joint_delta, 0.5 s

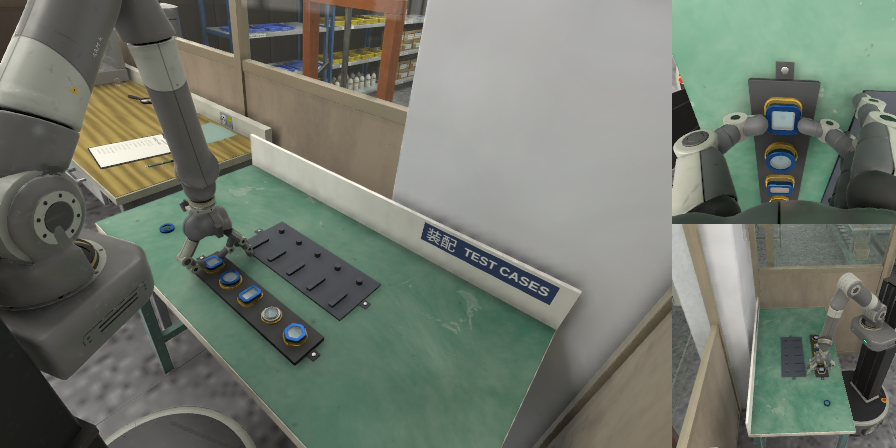R joints -8 39 -8 135 36 10 -15, 414 6 23, 0 0 -100, 91 -41 0, 36, tips 0 -32 157, 30 97 175, 0 28 159, -30 98 175. Torso joints 827. Base. Camera -180 -493 685, 78 22 -58, 31 -95 6

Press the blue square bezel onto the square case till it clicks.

R521525521490509478497486t500507497i500498501m500490497r500497501 T499 B500500500
